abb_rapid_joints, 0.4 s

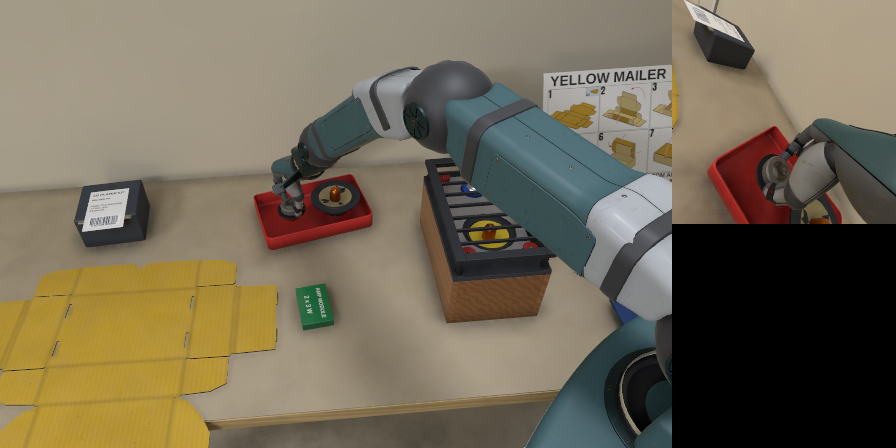R joints 16 79 55 10 0, 772 -190 64, 0 0 -100, 96 -28 0, 23, tips 15 22 124, 15 74 125, 7 45 62. Torso joints 795. Base. Camera 110 386 839, 49 -53 -69, -75 -66 -3
MoveAbsJ [16.1,78.6,54.9,9.6,-0.1], vmax, fine, tool0;
g_MoveTo 22.9;
Set_thumb [15.2,21.5,124.2];
Set_index [15.0,73.8,125.3];
Set_middle [6.6,45.1,62.4];
Set_torso [794.7];
Set_base [0.0,0.0,0.0];

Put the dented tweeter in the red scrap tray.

MoveAbsJ [16.2,82.7,51.3,8.9,-0.2], vmax, fine, tool0;
g_MoveTo 8.0;
Set_thumb [16.3,40.1,120.0];
Set_index [17.5,54.3,120.7];
Set_middle [6.6,45.2,62.4];
Set_base [-0.1,0.0,0.0];
